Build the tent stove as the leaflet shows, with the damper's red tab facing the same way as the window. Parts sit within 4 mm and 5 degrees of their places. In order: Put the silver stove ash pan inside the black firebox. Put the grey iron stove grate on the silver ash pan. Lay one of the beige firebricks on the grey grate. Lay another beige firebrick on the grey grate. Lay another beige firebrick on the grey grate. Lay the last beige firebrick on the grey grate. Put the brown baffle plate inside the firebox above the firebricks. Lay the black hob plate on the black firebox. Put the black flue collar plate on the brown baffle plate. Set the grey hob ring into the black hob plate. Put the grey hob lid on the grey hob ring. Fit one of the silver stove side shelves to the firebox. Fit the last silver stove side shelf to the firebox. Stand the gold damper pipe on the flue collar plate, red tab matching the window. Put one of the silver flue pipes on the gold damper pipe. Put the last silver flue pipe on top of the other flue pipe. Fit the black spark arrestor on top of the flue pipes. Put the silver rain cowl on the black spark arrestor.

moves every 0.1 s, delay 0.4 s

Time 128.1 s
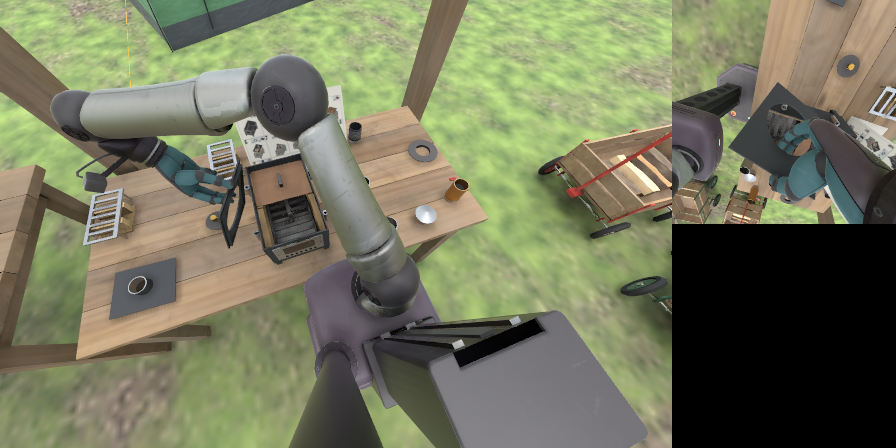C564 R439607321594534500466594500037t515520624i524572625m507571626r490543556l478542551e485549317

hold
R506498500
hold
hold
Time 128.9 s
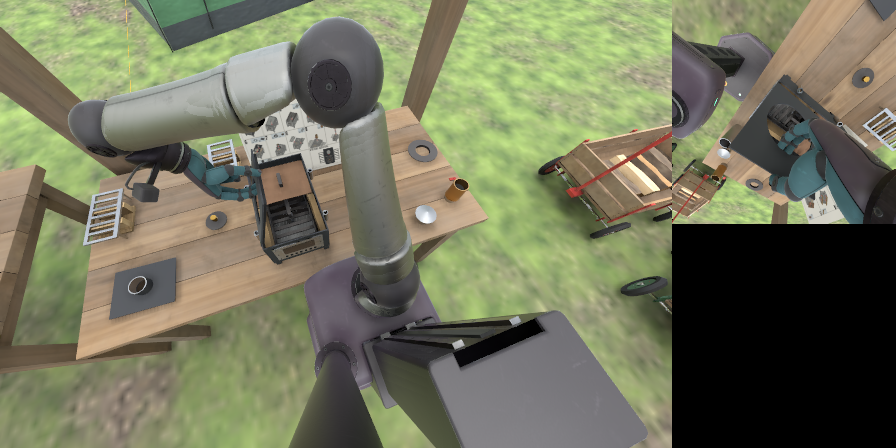C564 R453603324589534532468594488037t515520624i524572625m507571626r490543556l478542551e500537310

R502517499499499504500
R510514502497500508500e517495500
R520511506495500513500e534488493
R529510509494501518500
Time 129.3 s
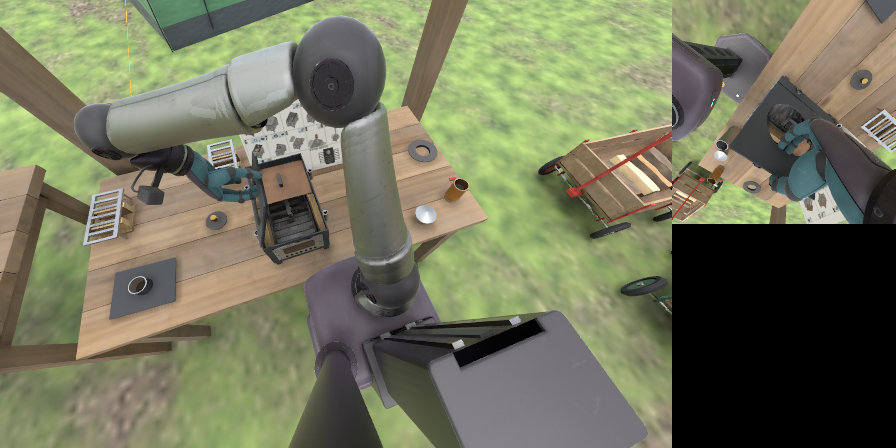C564 R453606324587536533466593488037t515520624i524572625m507571626r490543556l478542551e501537310

R533512510493501521500
R534515510492501522500
R532517510492501522500
R527515508493501519500t503527492i499488497m499482492
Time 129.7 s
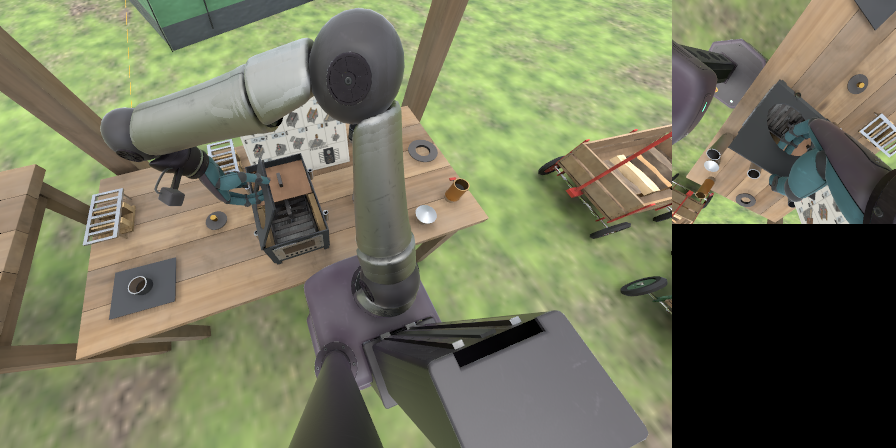C564 R456612326583545532458589484037t515520624i524571625m507571626r490543556l478542551e505536310

R522514507495501516500
R518512506495500514500
R516511505496500513500
R515511505496500512500
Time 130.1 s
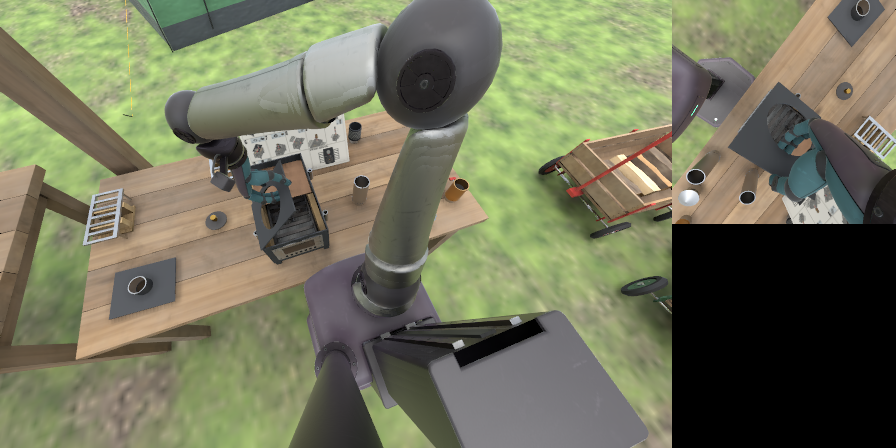C564 R466617329571566526438575477037t515520624i524571625m507571626r490543556l478542551e521529301

R514512504497500512500
R514513504496500512500
R514513504496500512500
R513513504496501512500
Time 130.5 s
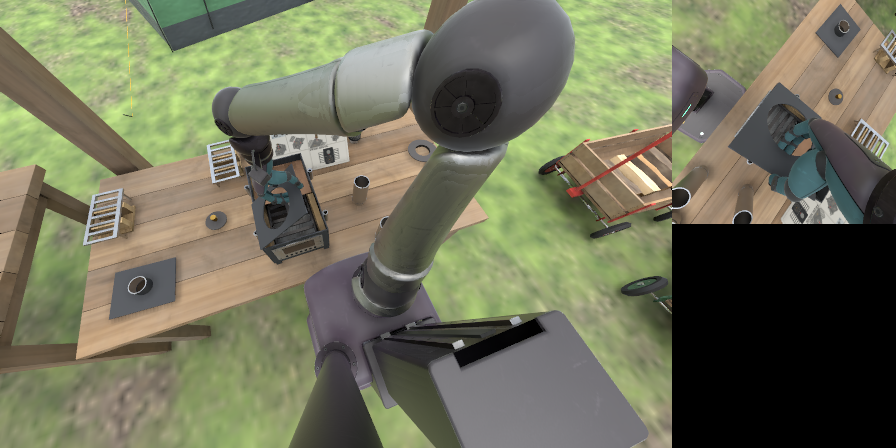C564 R471622331559578522427563473037t516520624i524572625m507571625r490543556l478542551e528527292

R512514504496501512500
R512514504496500512500
R512514504496500512500
R511515503497500512500
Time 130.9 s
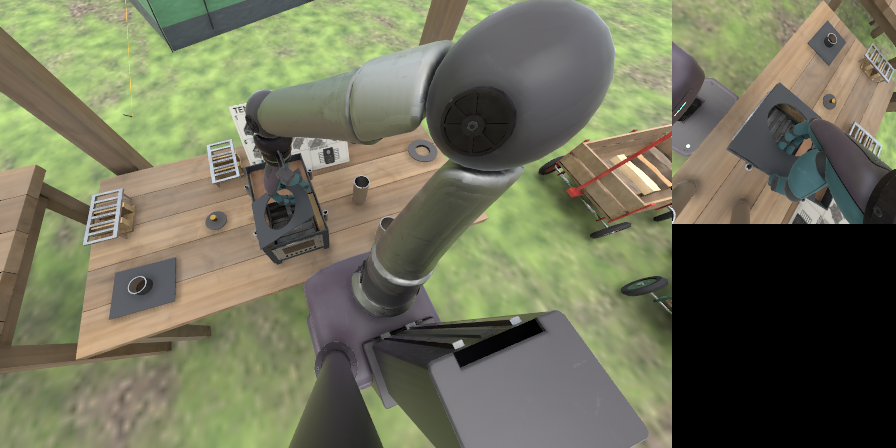C564 R475628332547586517419550470037t516520624i524572625m506571625r490543556l478542551e530525285

R510515502497500511500e511502510
R509515502496500511500e514503514
R509516502496500512500
R510519503496500514500t500527493
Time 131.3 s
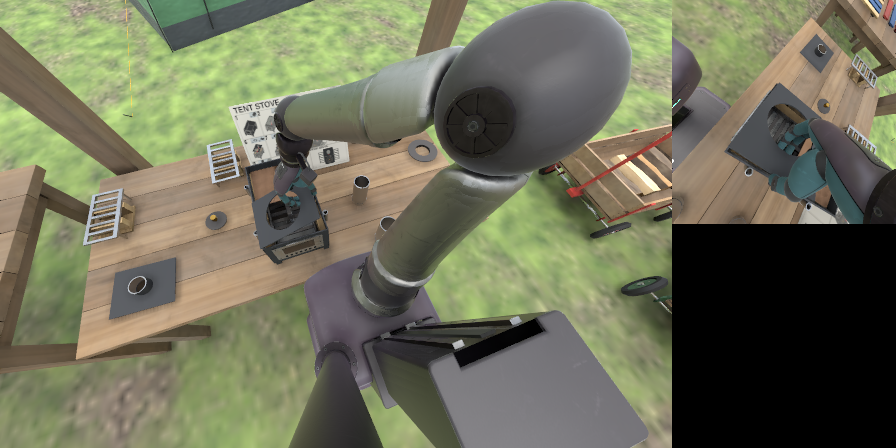C564 R478632333537592513414539469037t516520624i524572625m506571625r490543556l478542551e531525285

R509523501495500516500t500530492i500491498m499485494
R508524501495500516500
R507522501495500515500
R504514500
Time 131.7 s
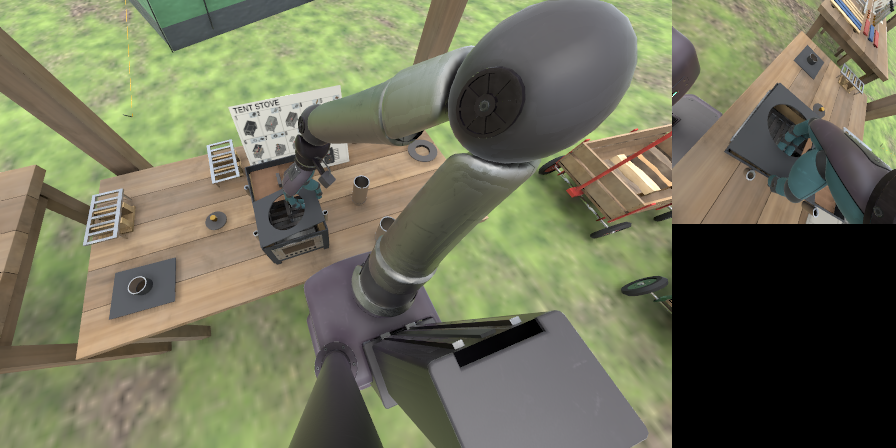C564 R480638334525596509409527467037t516518624i523570625m506569624r490543556l478542551e534526288

R502507499498500506500
R501502499
hold
R501499500500500500500
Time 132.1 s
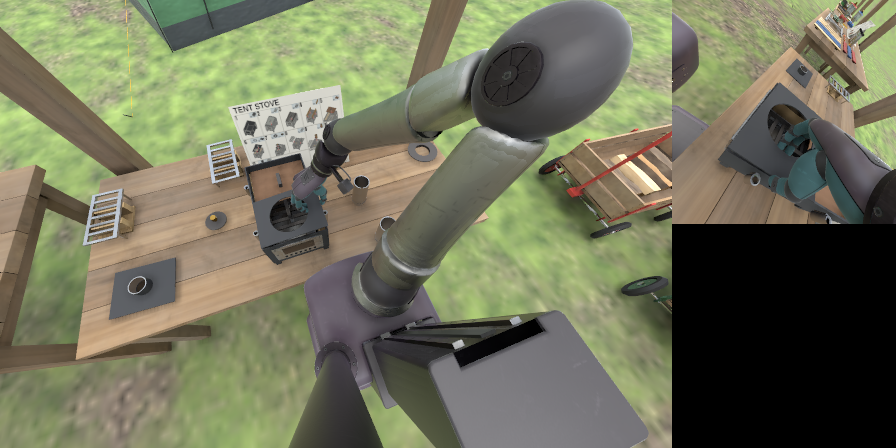C564 R482646335507600503406508466037t515518624i524570625m506569624r490543556l478542551e546531300

hold
R500499499
R500501499501500502500
R500504499501499503500
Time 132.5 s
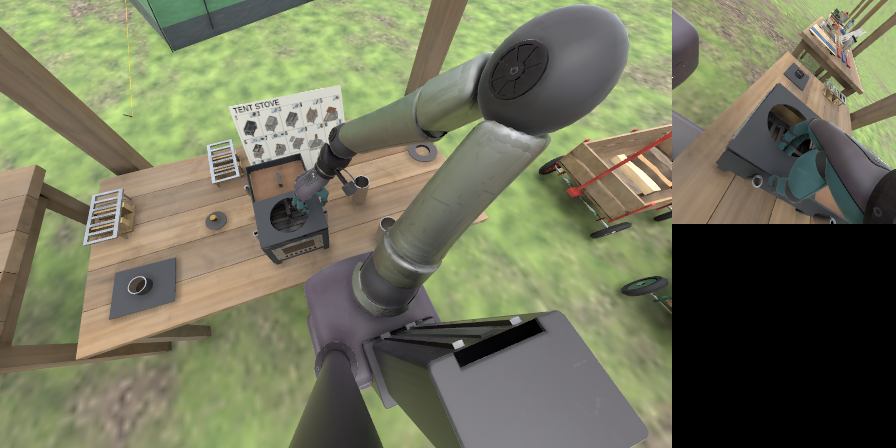C564 R482647335505600502406506466037t515518624i524570625m506570624r490543556l478542551e547532302

R501506499500499505500
R501507499499500505500
R502507500498500505500
R502505499499500504500
hold
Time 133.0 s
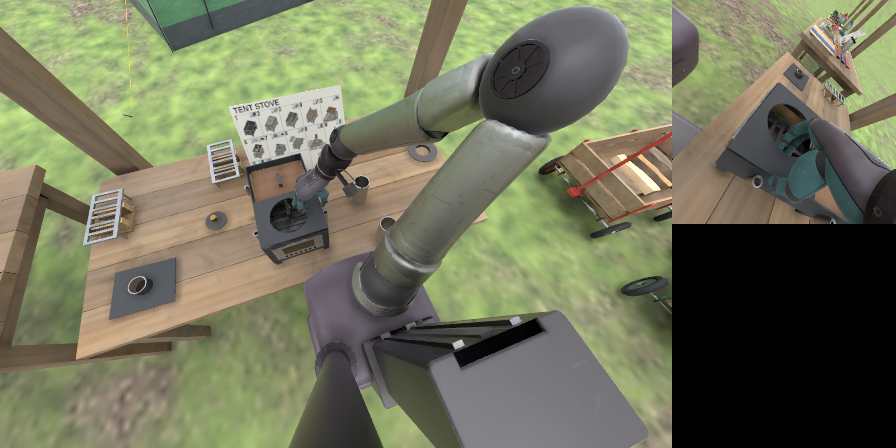C564 R482648335504600503406504466037t515518624i524570625m506570624r490543556l478542551e548532302

R501501499t501515497i500495499m500492497
Rt501500500i500499500m500499500
Rt500498500i500502500m500502500
Rt500496500i500504500m500504500
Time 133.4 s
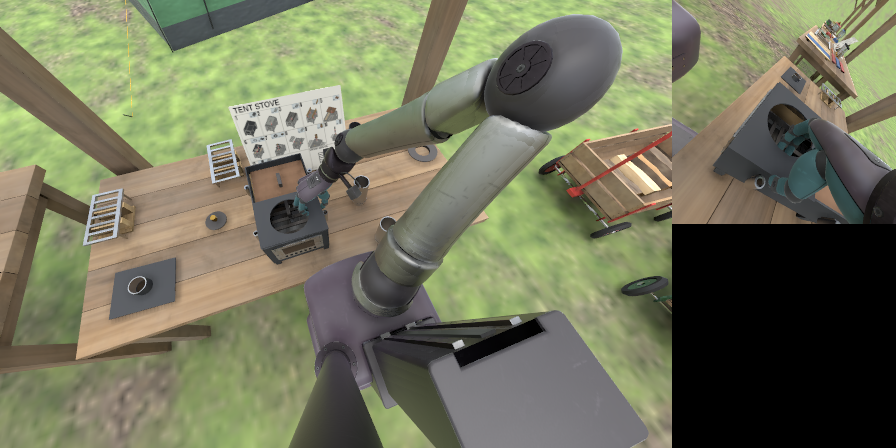C564 R482651335498600501406499466037t515518624i524570625m506570624r490543556l478542551e552535306

Rt500494500i500509500m500509500r500499502l500499501
Rm500509500r500500504l501498505
Rt500498500m500506500r500499504l500499503
Rt500501500r500497504l501499505
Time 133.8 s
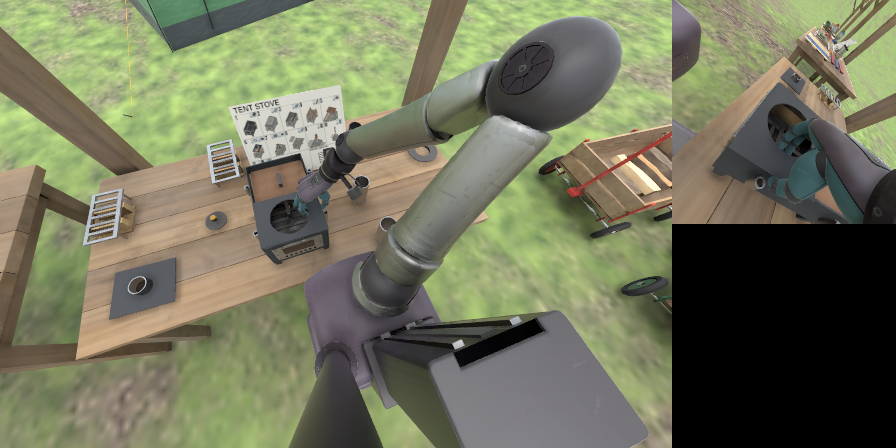C564 R482651335498600501406498466041t515516624i524572625m506572625r490543556l478542551e553536307

Rr500497504l501499504
Rr500499504
Rr500501503l500499502
Rr500500502l500500501
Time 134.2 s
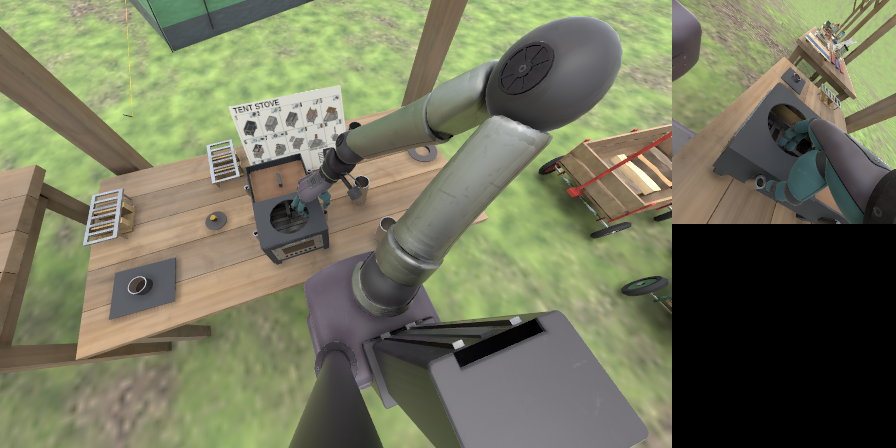C564 R482651335498600501406498466054t515511624i524580625m506580625r490542560l478540555e553536307

Rr500500502l500500501
hold
hold
hold
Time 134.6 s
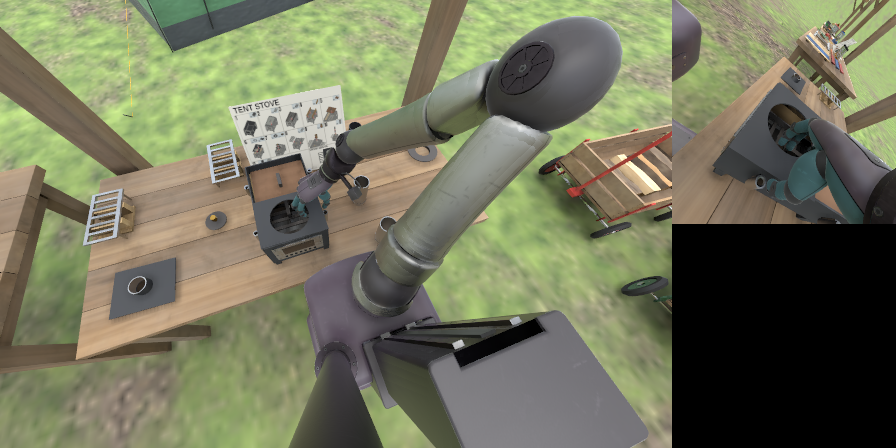C564 R482651335498600501406498466053t515513624i524580625m506580625r490541565l478539559e553536307

R500500499
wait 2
R499487499
R495474498500501500500t500494500i499506500m500506500
R479469493500503500500t500493500i499508500m500508500
R461475486500505500500
R445486480499506500500i500503500
R436495477499507500500
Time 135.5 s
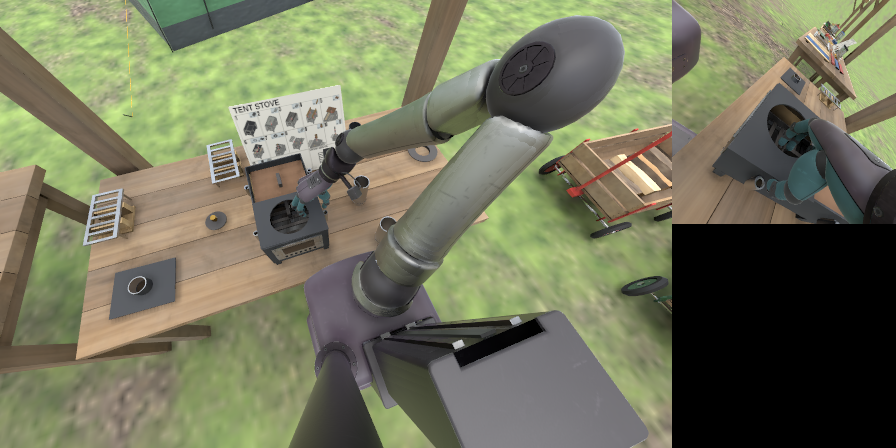C565 R481648334498600501406498466055t515512624i524581625m506581625r490540566l478539560e552534304

R433500476500507500500
R432503476500508500500
R431503476500508501500
R431504475500508501500
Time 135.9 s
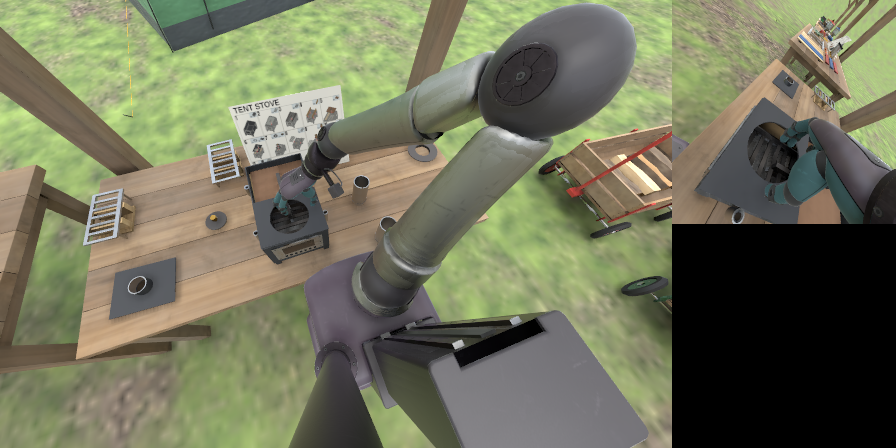C564 R469642330498600501404499471067t515506624i523588625m506588625r490540566l478539560e546531300

R431505475500508501500
R431507475500508500500
R431509476500508500500
R432512476501507501500
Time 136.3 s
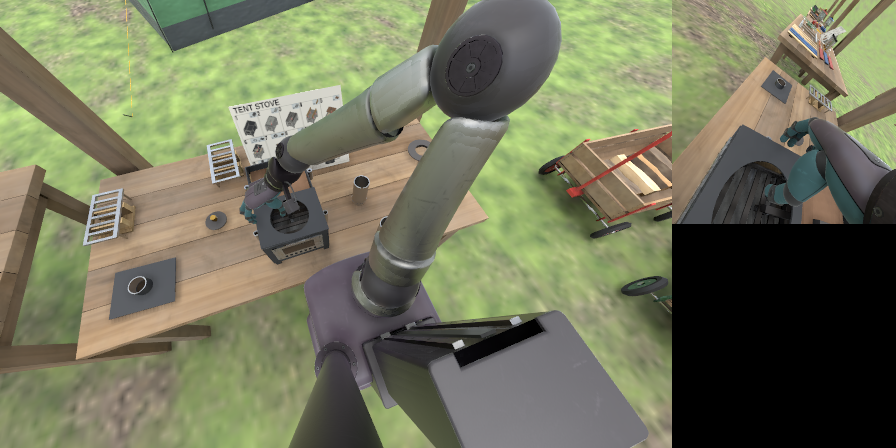C564 R447643323499600501402499479068t515506624i524588625m506588625r490540566l478539560e535531306

R433516476501507501500
R434518476501507501500
R435520476500508500500
R435520476500508500500
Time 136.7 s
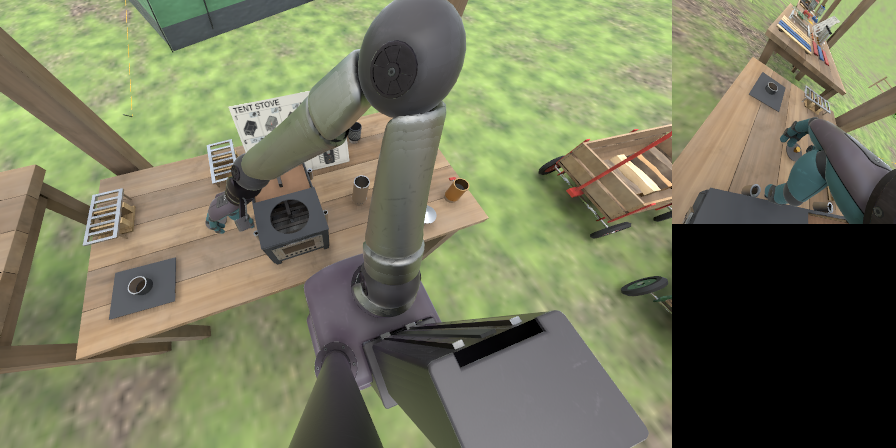C564 R425645315500600500401500487068t515506624i524588625m506588625r490540566l478539560e518533309

R435521476500507500500
R435521476501507501500
R435521476501507501500
R435521476501507501500
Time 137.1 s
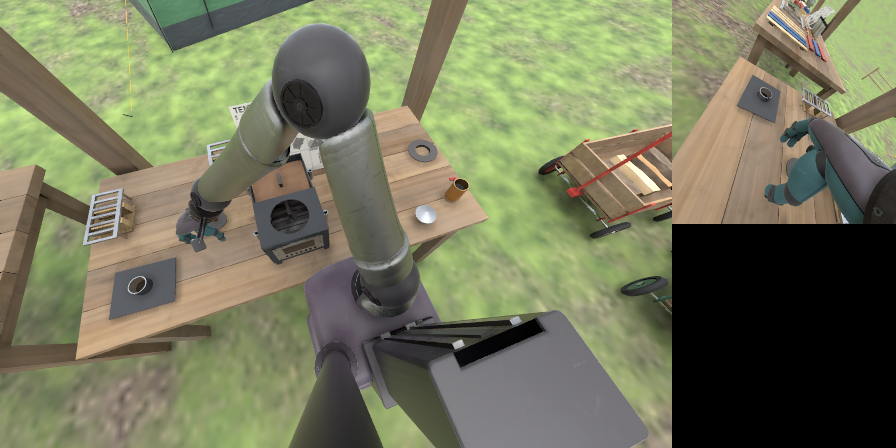C564 R404651307500600500400500496068t515506624i524588625m506588625r490540566l478539560e496536305

R435520476501507501500
R435521476500507500500e448544449
R435521476500508500500e452550449
R435521476500508500500e455556452
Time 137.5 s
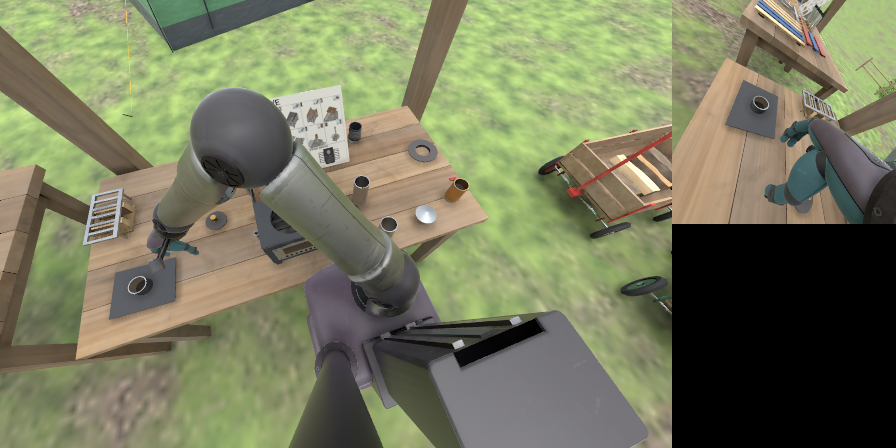C564 R383658300500600500400500504068t515506624i524588625m506588625r490540566l478539560e476544294

R435520476501507501500e459562458
R436520477500507501500
R441519478500507501500
R449517480500506501500
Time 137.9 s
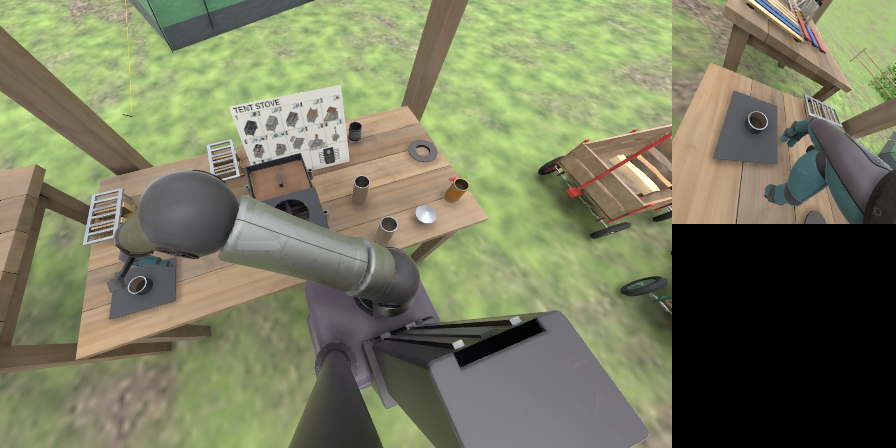C564 R359666291501600500401501514068t515506624i524588625m506588625r490540566l478539560e456562275

R466511486
hold
hold
R500500499
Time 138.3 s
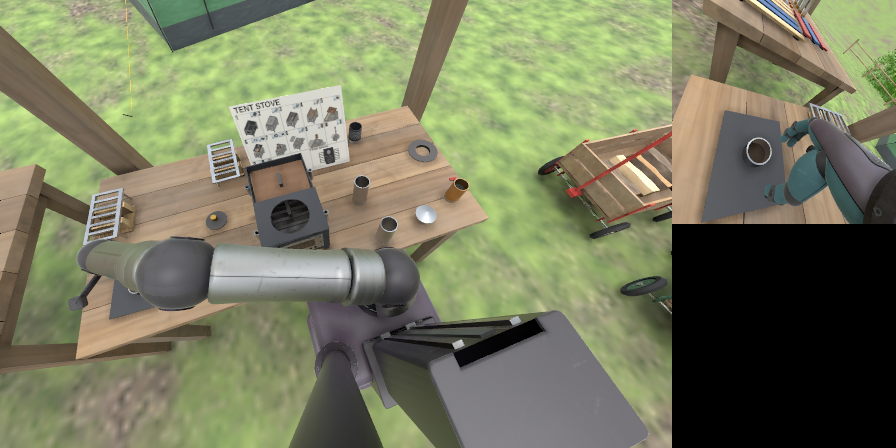C564 R339673284501600500402501521068t515506624i524588625m506588625r490540566l478539560e446583265

hold
hold
R502508500
R503518500
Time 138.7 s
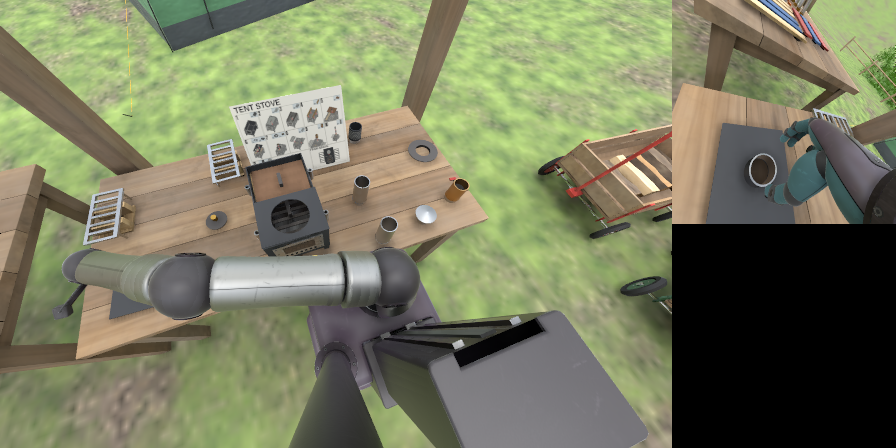C564 R335674282500600500403500523068t515506624i524588625m506588625r490540566l478539560e444589265

R503528499
R502532499
R502532499
R502528500
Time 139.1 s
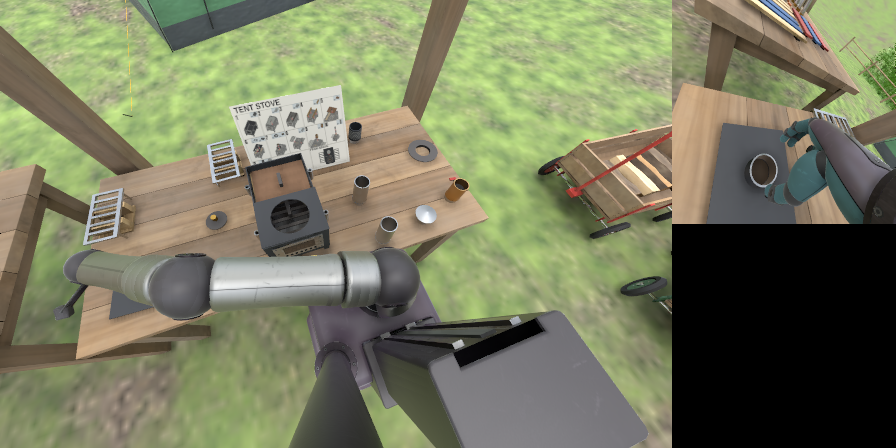C564 R335676282500600500403500523068t515506624i524588625m506588625r490540566l478539560e444590265

R502523500
R501517500
R501511500
hold
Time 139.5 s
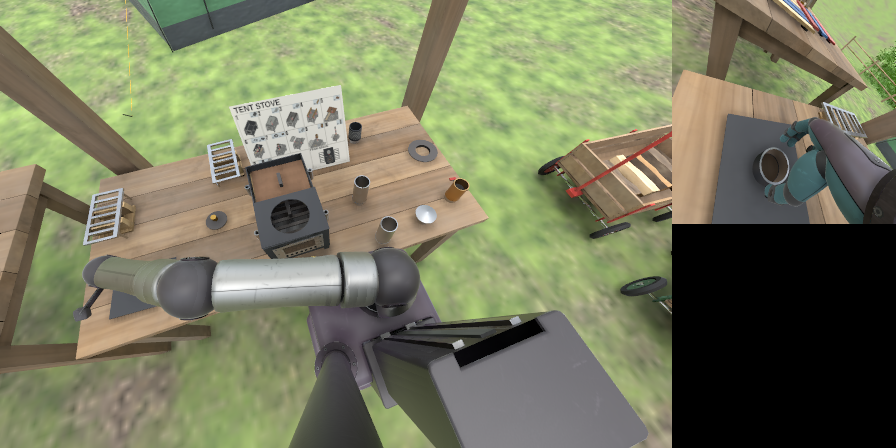C564 R335686282500600500403500523068t515506624i524588625m506588625r490540566l478539560e442595265

hold
hold
hold
hold
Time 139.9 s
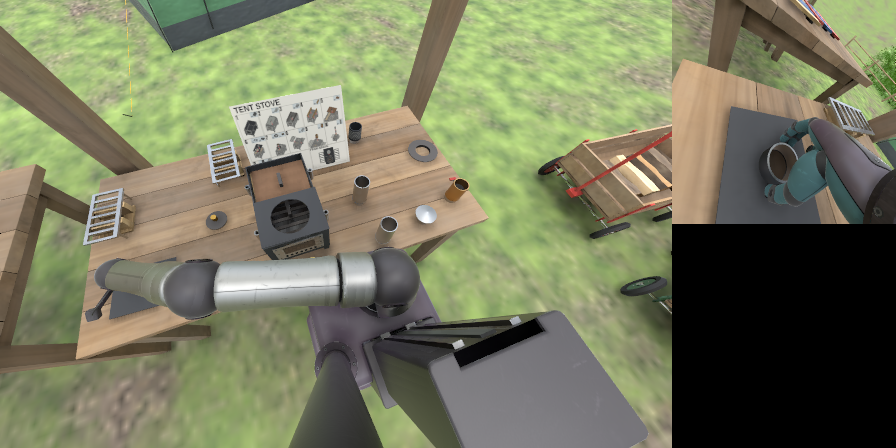C564 R335692282500600500403500523068t515506624i524588625m506588625r490540566l478539560e441600265

hold
R502498500
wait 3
Rt500506500i500495500m500495500
hold
Ri500495500
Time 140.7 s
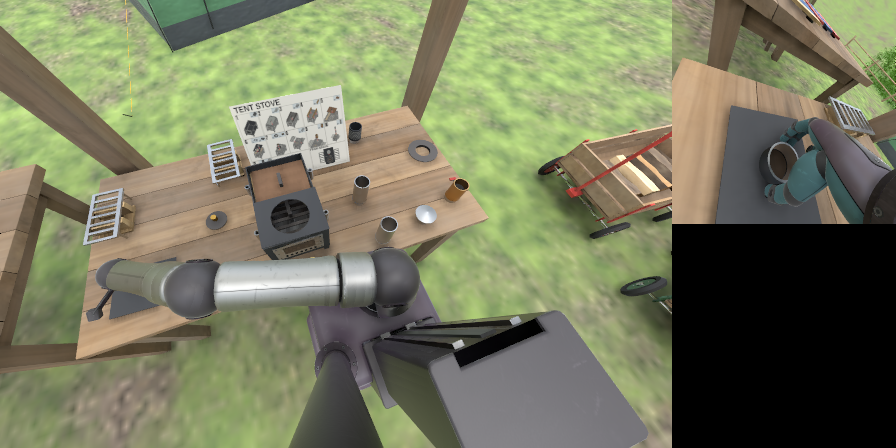C564 R335692282500600500403500523068t515506624i524588625m506588625r490540566l478539560e441600265

Rt500505500i500495500m500495500
Ri500495500
Rt499499500i500495500m500495500
Rt499500500i500499500m500500501
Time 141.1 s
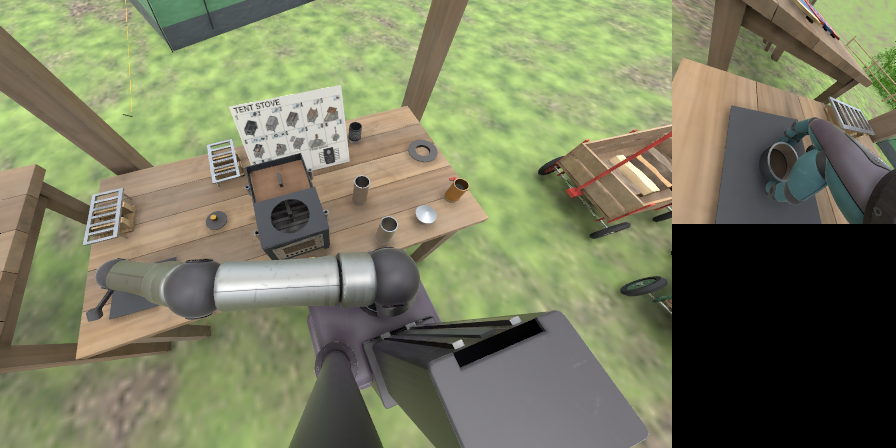C564 R335692282500600500403500523058t516511624i523583625m506584625r490540566l478539560e441600265

Rt500511499i500495500m500496500r500500499l501500499
Rt502524497i499491499m500491498r500500497l501500497
Rt502531494i499486498m500487496
R501496500t502529494r500500497
R502484501t502530493i499484497m499485496r500500497l501500497
R506470504
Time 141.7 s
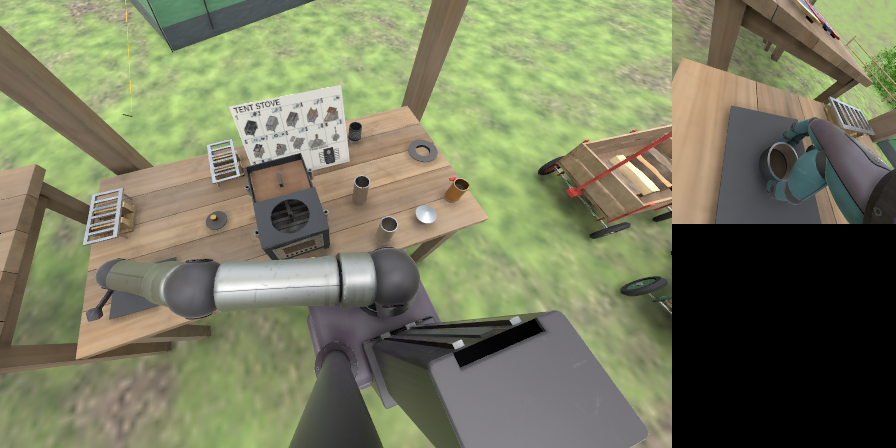C564 R335692282500600500403500523053t515513624i524580626m506581625r490540565l479539559e441600265

R518457513r500500497
R532449522r500501497l500500498
R546452531500499500500
R552456535
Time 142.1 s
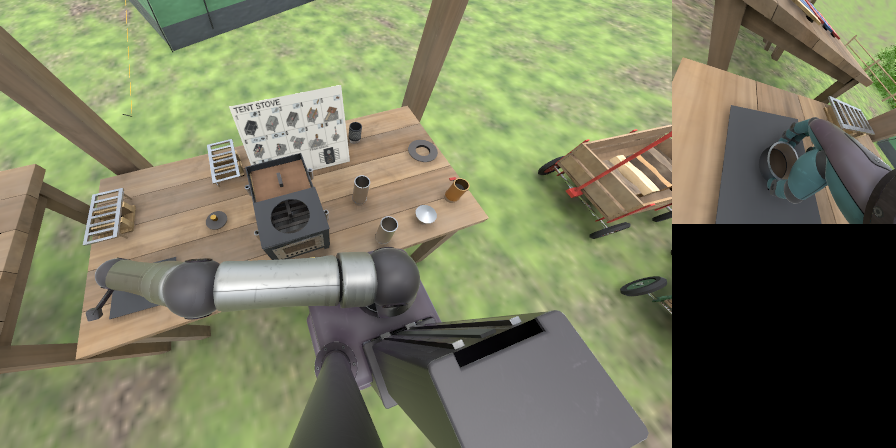C564 R336691282500600500403500523050t515514624i525579625m506580625r490540561l479539556e442599265

R556461536i497484497r500501498l500501498
R556462537500499499500
R556463537
R556462537r499501499l500501499e539453530
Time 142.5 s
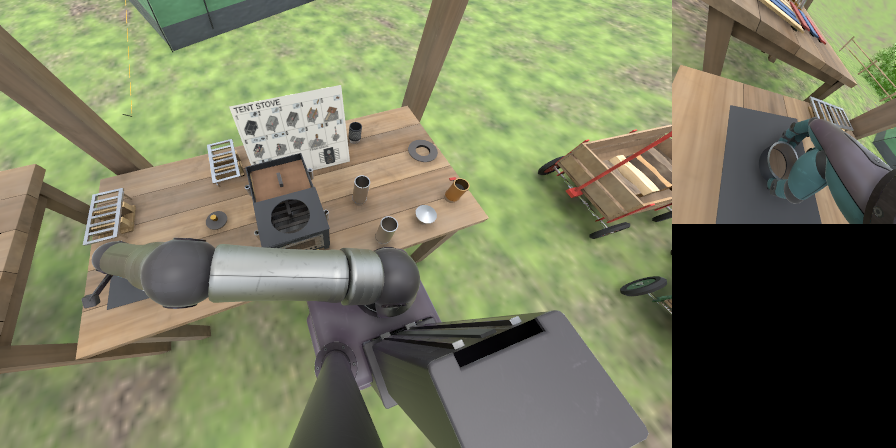C564 R345676290499600500403500522050t515514624i525579625m505579625r490541558l479539553e446581268

R556462537500499500500e541456529
R556462538500499500500
R556462538
R556463538
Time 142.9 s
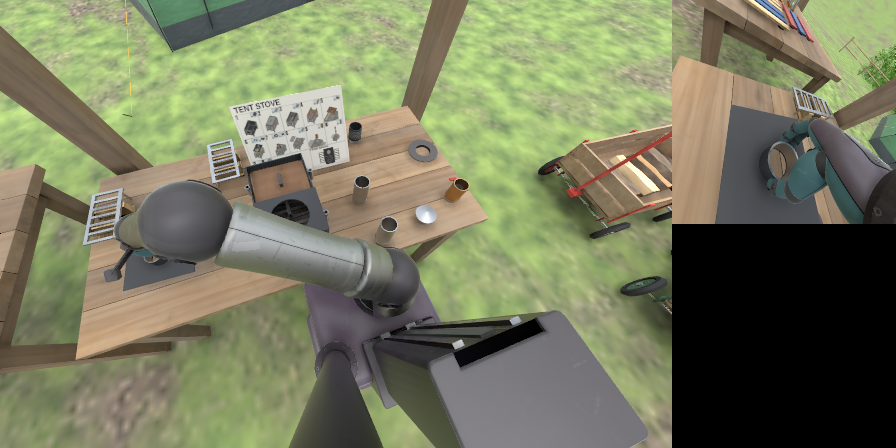C564 R363665302500600500402500522050t515514624i524579625m505579625r490542557l479540551e457561278

R556463538500499499500
R556463538
R557466539
R559471539500499500500
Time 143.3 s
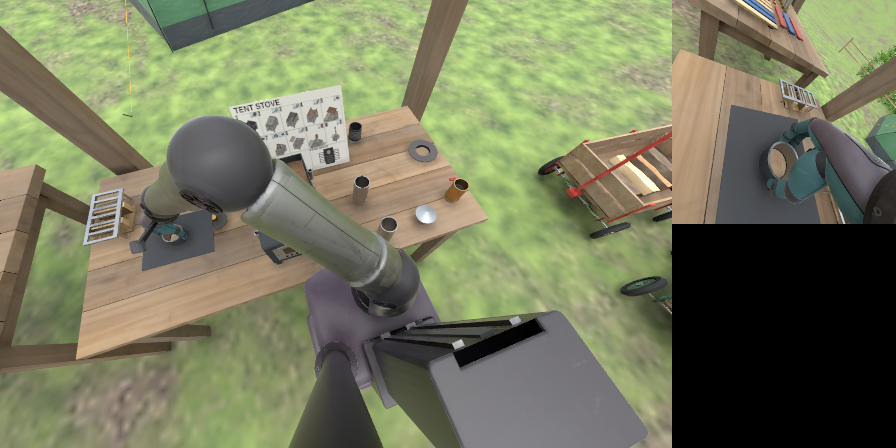C564 R380653315500600500402500521050t515514624i524579625m505579625r490542556l478541551e471547288

R561479541
R562486542
R562491543500499500500
R562494542
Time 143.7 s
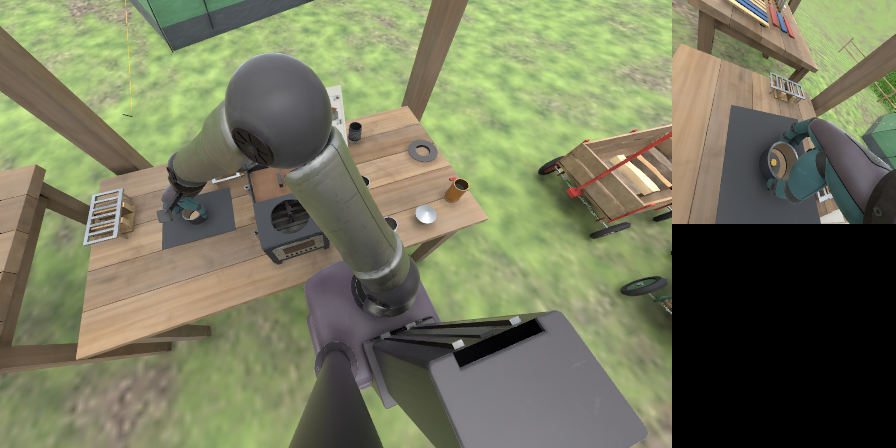C564 R400642329500600500402500520050t515514624i524579625m505579625r490542556l478541551e491536297

R563496542e533497512
R563497542500499500500e530498510
R563498543
R562499542500499500500
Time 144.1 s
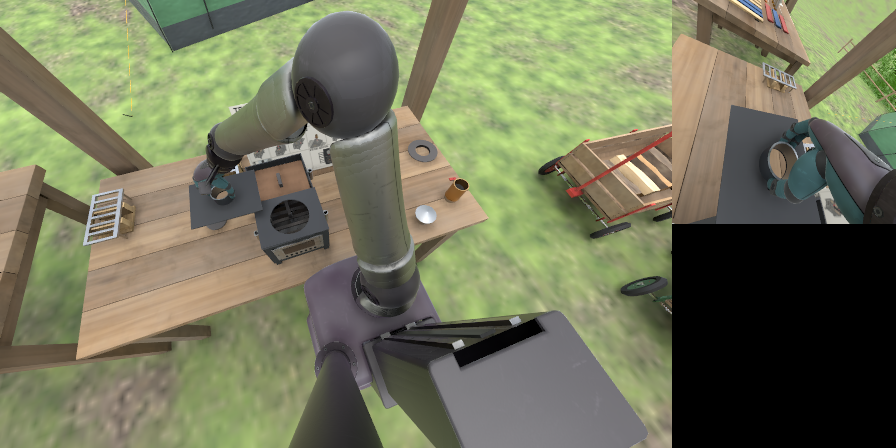C564 R417639342500600500402500519050t515514624i524579625m505579625r490542556l478541551e502533302

R555502537
R544505529
R528505518
R515503509
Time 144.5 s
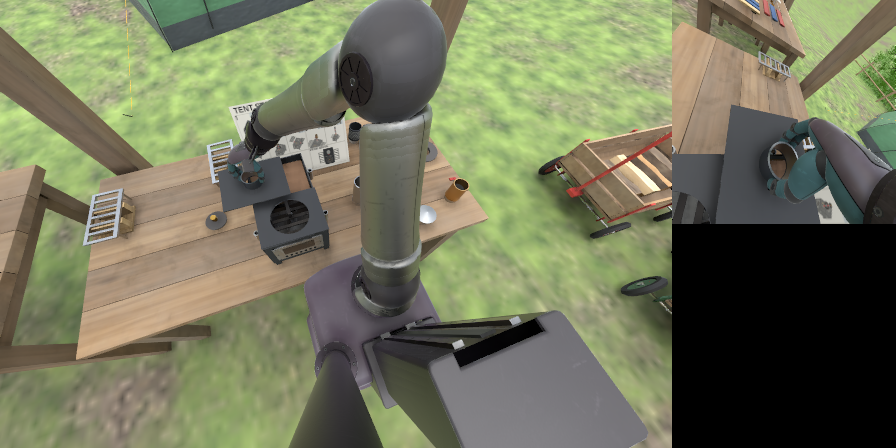C564 R436639356500600500402500518050t515514624i524579625m505579625r490542556l478541551e513532306

Rm502486496r500501499l500501500
hold
hold
R501499500
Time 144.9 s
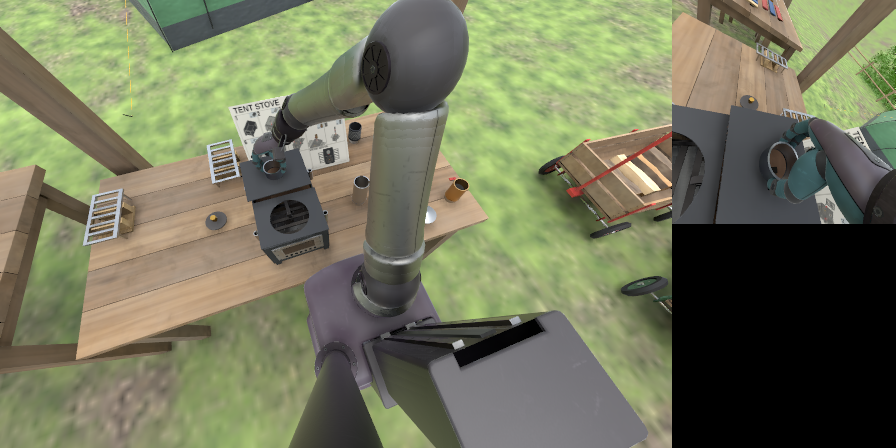C565 R449641365500600500402500518050t515514624i524579625m505579625r490542556l478541551e519533309

R500502500501500499500
R500505500
R500508500
R501509500
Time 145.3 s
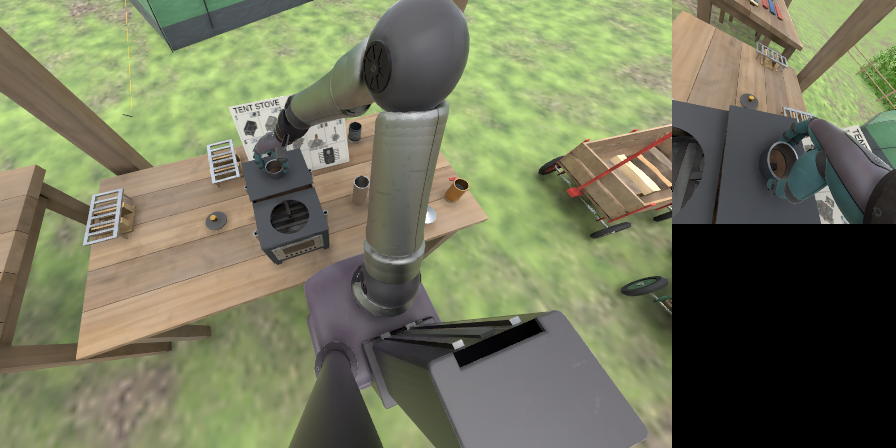C565 R450641366500600500402500518050t515514624i524579625m507579625r490543556l478542551e519533310

R501509499
hold
hold
hold
